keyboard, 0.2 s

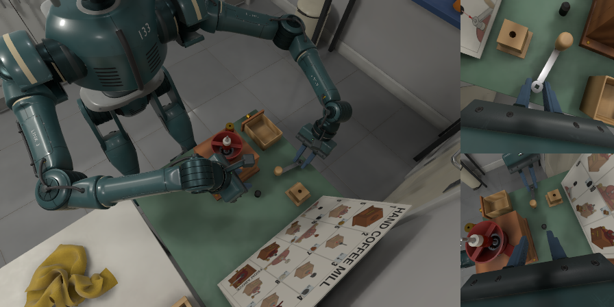R 62 687 303, 50 81 32, 53 1 -85, 38. L 268 821 429, -30 91 -29, -71 0 71, 23. Base. Camera 849, 4 87 48, 100 -4 0

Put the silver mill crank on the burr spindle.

R> d25 f42 s6 q8 L> a14 r35 s4 q2 x23
